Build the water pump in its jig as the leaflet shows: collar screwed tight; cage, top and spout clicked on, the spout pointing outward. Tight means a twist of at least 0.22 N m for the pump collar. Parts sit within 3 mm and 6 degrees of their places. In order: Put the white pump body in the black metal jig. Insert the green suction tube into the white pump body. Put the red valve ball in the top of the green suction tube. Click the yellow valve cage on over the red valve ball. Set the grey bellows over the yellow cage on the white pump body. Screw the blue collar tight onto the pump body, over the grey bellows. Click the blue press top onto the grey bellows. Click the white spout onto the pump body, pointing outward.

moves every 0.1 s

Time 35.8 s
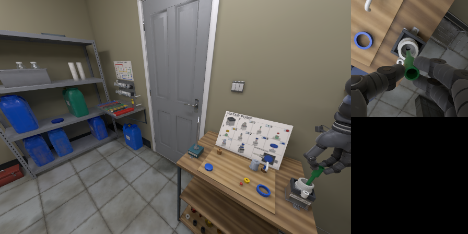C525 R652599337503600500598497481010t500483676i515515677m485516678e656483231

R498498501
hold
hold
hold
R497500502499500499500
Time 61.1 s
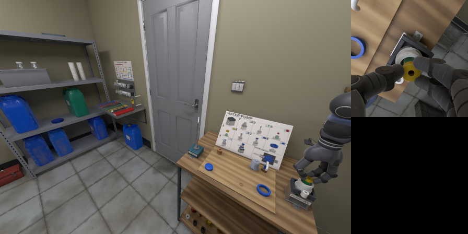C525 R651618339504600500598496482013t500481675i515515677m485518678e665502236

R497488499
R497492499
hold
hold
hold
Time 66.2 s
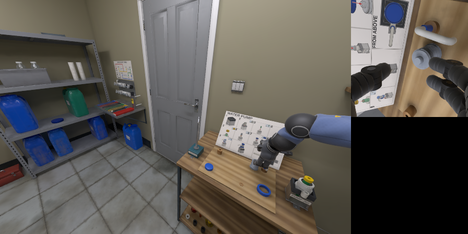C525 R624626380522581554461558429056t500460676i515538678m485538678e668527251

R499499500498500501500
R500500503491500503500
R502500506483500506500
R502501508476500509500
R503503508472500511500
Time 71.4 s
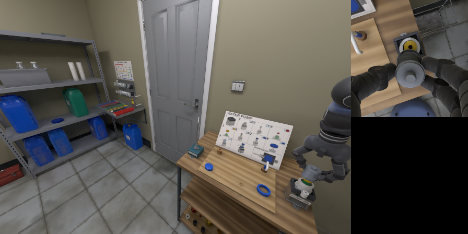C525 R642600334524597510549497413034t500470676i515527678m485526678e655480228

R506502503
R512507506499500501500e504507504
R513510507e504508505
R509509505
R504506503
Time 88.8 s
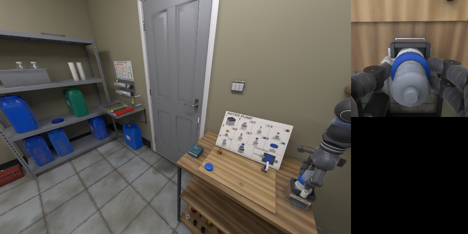C525 R651622338499600501567500574050t500463676i515535677m485536678e669510233

hold
R498498500500502500500t500512497i500492498m500490498
R498498500500504500500t500505499i500497499m500496499
Rt500499500i500501500m500501500
Rt500498500i500502500m500502500
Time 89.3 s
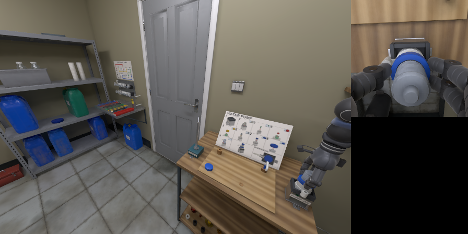C525 R651622338499600501569500572052t500462676i515536677m485537678e669510233

Rt500497500i500503500m500503500
R499499500500497499500t500497500i500503500m500503500
R499499500500484499500
R499498500500469500500m500501500e496492502
R499498500500458500500t500499500i500501500
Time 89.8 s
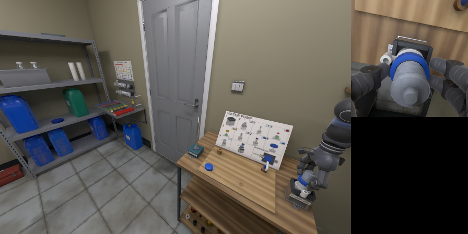C525 R651622338499600501545500589059t500459676i515539677m485540678e668508234

R498498499500452500500
R498499499500450500500e494490505
R499499500500449500500
R499498500500449500500e492487506
R499499500500449500500
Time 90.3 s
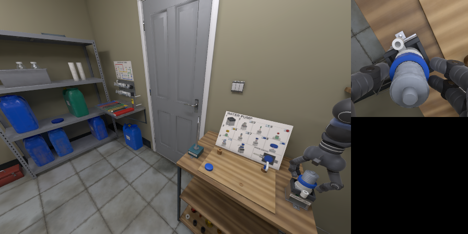C525 R651623338498600499456500590060t500458676i515540677m485540678e665502235

R498498500500449500500e491487506
R498499499500449499500
R499498500501449499500e490486506
R499498500500449500500
R498498500500449500500e489486507
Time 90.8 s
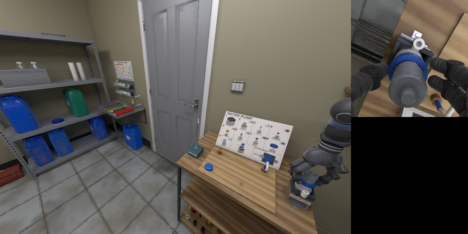C525 R651623338499600498402500519060t500458677i515540677m485540678e660493238

R498498500500449500500
R498498500500448500500e489486506
R499499500500448500500
R499499500501447500500e487486506
R499499500501447500500
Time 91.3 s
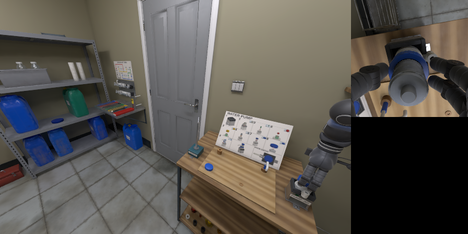C525 R652622338500600499427500431060t500457677i515540677m485540678e653485240

R498497500500447500500
R498498499500446500500e486485507
R498499500501446500500
R499499499501447500500
R499498500500450500500e492493504
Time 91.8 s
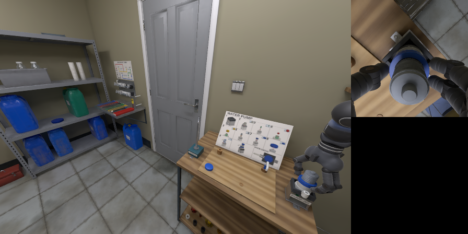C525 R652622338501600500515500401060t500458677i515540677m485540678e646476243

R499498500500451500500e497498502
R499498500500451500500e502502500
R499498499501452500500e504503499
R498499499501451500500e503503499
R498499500500451500500e503504500
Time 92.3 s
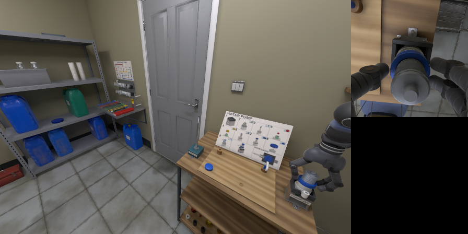C525 R651622338500600501586500449060t500458677i515540677m485540678e645475242

R499498500500453499500e510511497
R499498500500457500500e522522492
R499499499500470500500e522523492
R499500500500486500500
R498498501
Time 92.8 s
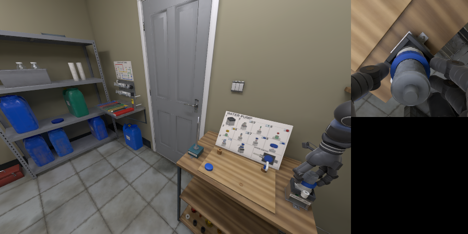C525 R651622339500600501600500500060t500458677i515540677m485540678e651482239

hold
hold
hold
hold
R500499499
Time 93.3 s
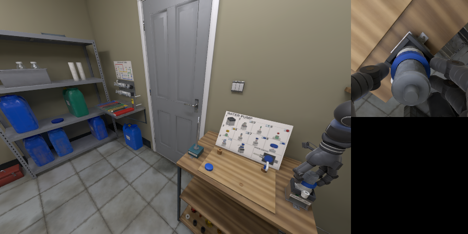C525 R652622338500600501600500500060t500458677i515540677m485540678e651481239

hold
hold
Rt500501500
R498499500500498500500t500505500i500496500m500496500e505507500
R498499500500497500500e507510499
R499499499500498500500t500505500i500496501m500496501e506508500
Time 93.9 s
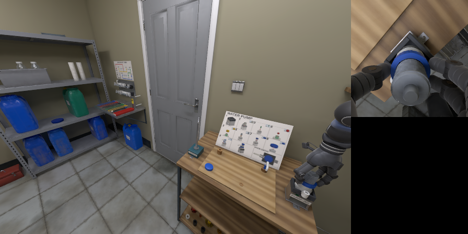C525 R652622338500600501600500503054t500461677i515538678m485537678e652483239

R499498500t500501500i500501501m500496501e503504501
Rt500499500m500495500e501503502
R499499500500502499500t500503499i500498499m500498499
R499498500500515500500t500509498i500493498m500495498
R498498500500531500500t500515497i500489498m500491498
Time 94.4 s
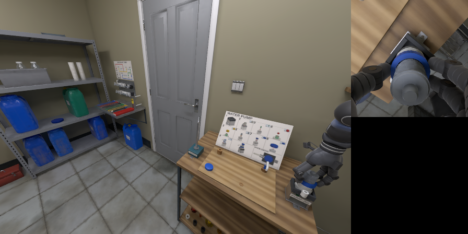C525 R652622338500600501600500495052t500462676i515537678m485536678e653484238

R499499500500543500500t500516496i500489498m500489498
R498499500500549500500i500488498m500488498
R498499500500550500500e510516500
R498498500500551500500
R498498500500552500500
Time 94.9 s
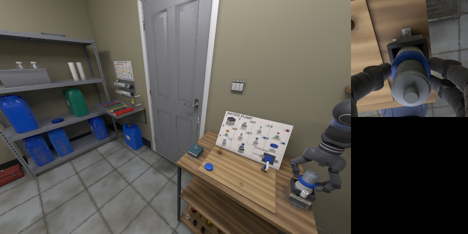C525 R652622338501600501562500421050t500463676i515536678m485536678e659491237

R499498500500552500500
R499499500499551500500e508516503
R499499500499551500500
R498499500500551500500e507514502
R498499499500551500500
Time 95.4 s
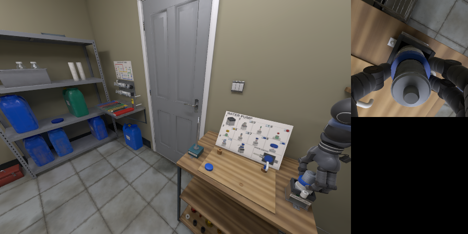C525 R652623338501600500465500406050t500463676i515536678m485535678e663499236

R499498499500551500500
R499499500499551500500e506516502
R498498500499551500500
R498498500499551500500
R498498500500551500500e506514501
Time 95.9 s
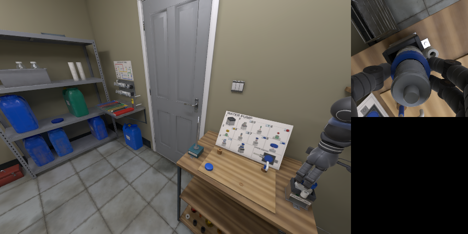C525 R652622338500600499404500472050t500463676i515536678m485535678e667506235

R499499500500551500500
R498499500500551500500
R498499500500552500500e506515500
R498499500500551500500
R498498500500551501500
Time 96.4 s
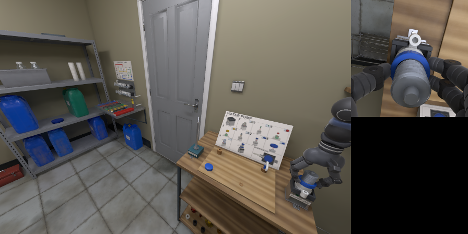C525 R652623338500600499420500560050t500463676i515536678m485535678e670513235

R498498500500550501500e505513498
R499499500500549500500
R498498500500549500500
R498498500500549500500e505512498
R499498500500548500500
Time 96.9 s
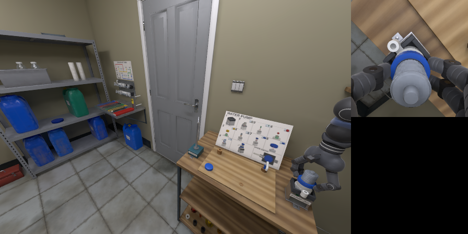C525 R652623338499600500497500600050t500463676i515536678m485535678e672519234

R498498500500547500500e502504498
R498499500501545500500e500497497
R498498500501543500500e494481499
R498498500500537500500e490472501
R498498500500521500500e492480502
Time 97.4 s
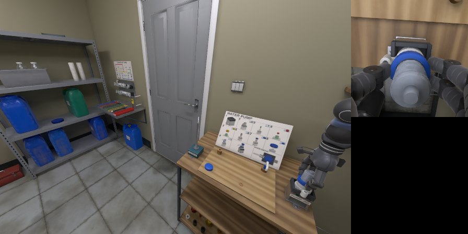C525 R651623338499600501562500579050t500463676i515536678m485535678e670512234

R499498500500508500500
hold
hold
hold
hold
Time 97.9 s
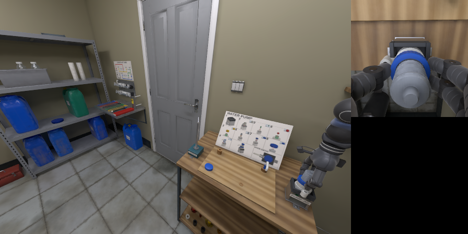C525 R652623338499600501567500574050t500463676i515536678m485535678e669510234

R497497500
hold
hold
R498498500t500514497i500490498
R498498500500502500500t500507499i500495499m500495499
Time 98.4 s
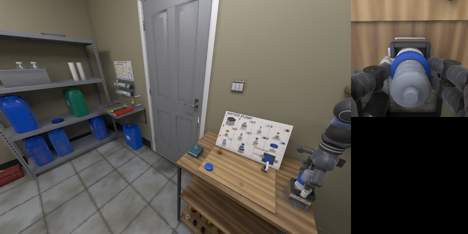C525 R651623338499600501567500574050t500463676i515536678m485535678e669510234

R498498500500504500500t500499500i500501500m500501500
Rt500499500i500502500m500502500
Rt500497500i500503500m500503500
Rt500497500i500503500m500503500
R498498500500497500500
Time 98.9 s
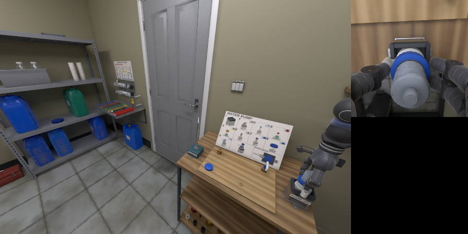C525 R651623338499600501570500572057t500459676i515539678m485538678e669510234

R499499500500484500500t500499500e499498500
R499499500500469500500m500502500
R498498500500458500500e496491502
R498498500500452500500
R499498500500450500500t500499500e493488505
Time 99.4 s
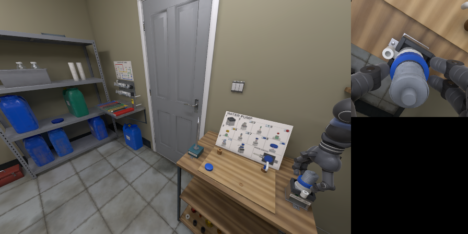C525 R651623338499600500511500599060t500458676i515540678m485541678e667506234

R499499500500448500500
R499498500500448500500e493488504
R498499499500449500500
R498499499500450500500e492487505
R499498500500449500500
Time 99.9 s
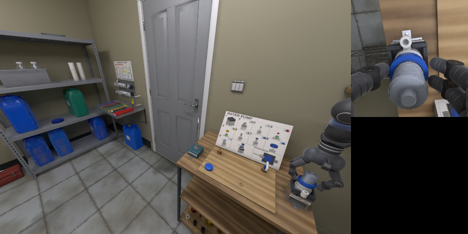C525 R651623338499600499433500574060t500458676i515540678m485541678e663499236

R499498500500449500500e490486506
R499498500500449500500
R498498500501449500500e489486506
R498498500501449500500
R498498500500449499500t500501500
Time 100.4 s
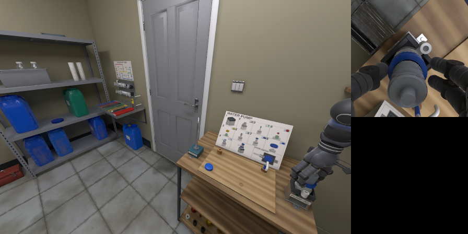C525 R651623338500600499402499482061t500457677i515540678m485541678e658491239

R498499500500448499500e488486507
R499499500500447500500
R499498499500447500500e488486506
R499498499500447500500t500501500
R498498499500447500500e486485506
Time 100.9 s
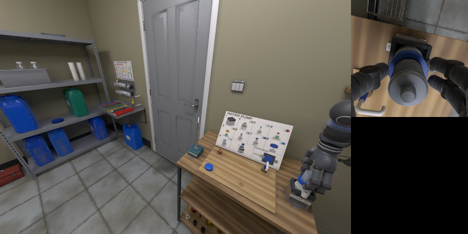C525 R651623338501600499459499409061t500457677i515540678m485541678e651482241

R498499500501447500500
R498498500501447500500
R499498500500449500500
R499498500500451500500e495496504
R499499500500451500500e501501500
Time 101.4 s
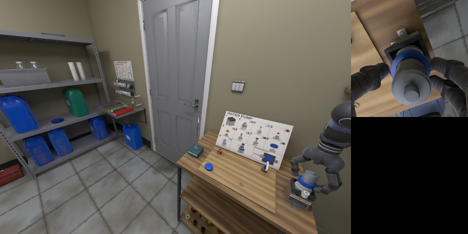C525 R651623338501600500548500412060t500458677i515540678m485541678e645475243

R499499499500451500500e504504499
R499499499500451500500e503503499
R499498500501451500500e503503499
R499498500501453500500e511511496
R499498500500458500500e522522492
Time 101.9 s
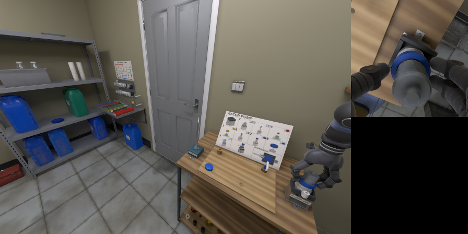C525 R652623338500600502598500480060t500458677i515540678m485541678e646477242

R499499499500470500500e521524493
hold
hold
R497498501500500499500
hold
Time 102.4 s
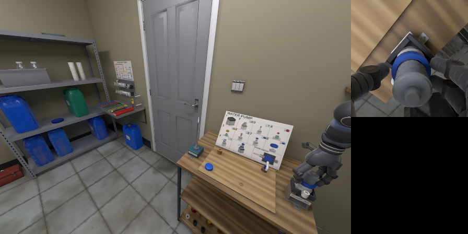C525 R651622338500600502600500500060t500458677i515540678m485541678e651481239

R499499500500500500500t500501500i500499500m500499500
R500499499500499500500t500505500i500495500m500495500e505506500
R499499499500497500500e507509500
R499498500500497500500t500505500i500495500m500495500e506508500
Rt500501500i500499500m500499500e503506502
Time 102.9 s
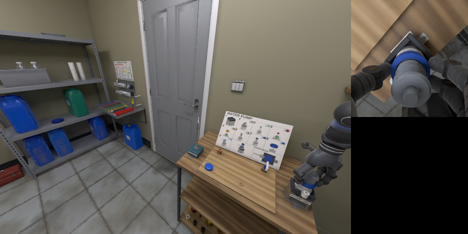C525 R651623338500600501600500503054t500461677i515537678m485537678e653483239

Rt500507499i500495499m500496499
Rt500513497i500491498m500492498
R498498500500510500500t500516496i500488497m500489497
R499498500500525500500
R499499499500539500500t500515496i500487497m500488498
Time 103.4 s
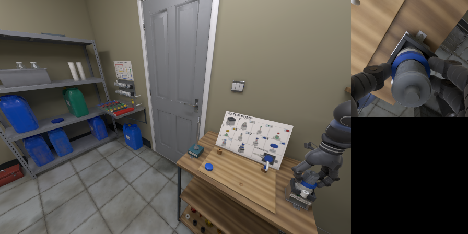C525 R652623338500600501598500479051t500463676i515536678m485536678e654485238

R498499500500546500500
R498499500500550500500e510516500
R498498500500551500500
R498498500500551500500
R498499500500551500500
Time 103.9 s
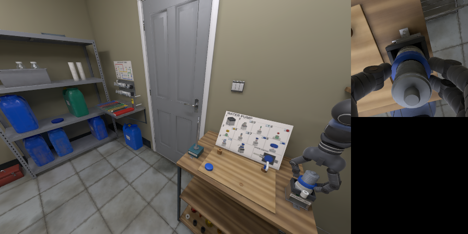C525 R651623338501600501544500410051t500463676i515536678m485536678e660493237

R499499500500551500500e508516502
R498499500500551500500
R498498500500551500500
R499499500500552500500e508516502
R499499500500551500500
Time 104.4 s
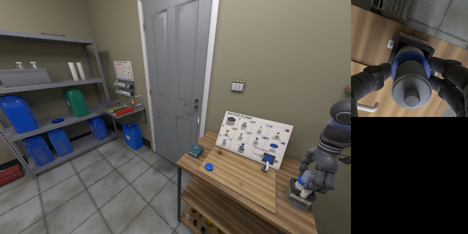C525 R651623338501600500454500411051t500463676i515536678m485536678e664500236

R498499500499551500500
R498499500499551500500e507516501
R498499500500551500500
R498498499500551500500e507515498
R498499499500551501500
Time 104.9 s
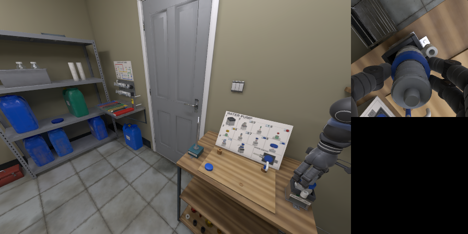C525 R651623338501600499401500483051t500463676i515536678m485536678e667507236

R498499500500551501500e506515500
R498498500500551501500
R497498500500552500500e505513500
R498498501500550500500
R498498501500550501500
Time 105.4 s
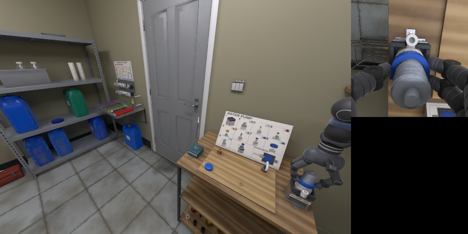C525 R651623338500600499427500569051t500462676i515535678m485536678e670514235

R498499501500550501500e506514497
R498499500500549501500
R497498500500549500500
R498498501500548500500e504511498
R498498501501547500500e503507498
